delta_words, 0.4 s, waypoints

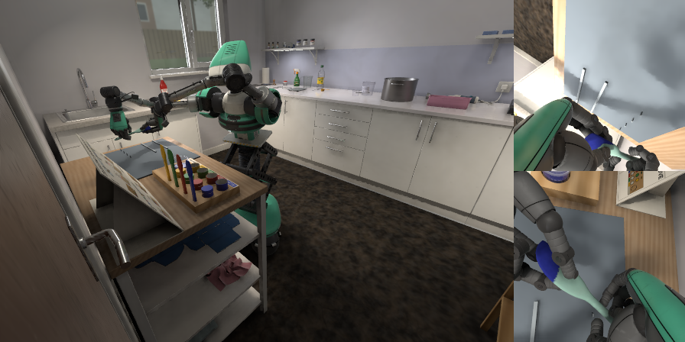R -661 364 1130, -6 85 52, 20 52 -83, 7, tips 18 31 107, 18 64 108, 6 44 75, -10 40 66, -22 39 59. L -580 330 1126, -95 31 -3, -21 -70 -69, 0, tips 15 -38 124, 25 -51 125, 5 -53 125, -10 -42 56, -22 -42 51. Base. Camera 1347, -1 46 89, 100 3 0

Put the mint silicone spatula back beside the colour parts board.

R up 3 near 1 open 1t500500499i500500500m500500500r500499500l500500500 L right 0 tipaway 0t503482493i495511495m500509496r500501500l500500500 B500500500
